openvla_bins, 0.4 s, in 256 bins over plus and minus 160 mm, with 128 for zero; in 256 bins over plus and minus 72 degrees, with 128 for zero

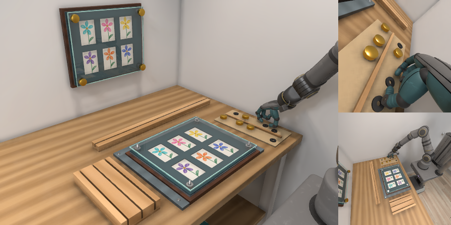R 356 46 1031, -2 89 45, -53 -40 75, 17, tips 14 19 90, 14 60 91, 5 37 62. Base. Camera 511, 2 -89 -45

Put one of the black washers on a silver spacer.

128 130 129 128 128 128 53 128 128 128 128 128 128 128 128 128 128 128 128
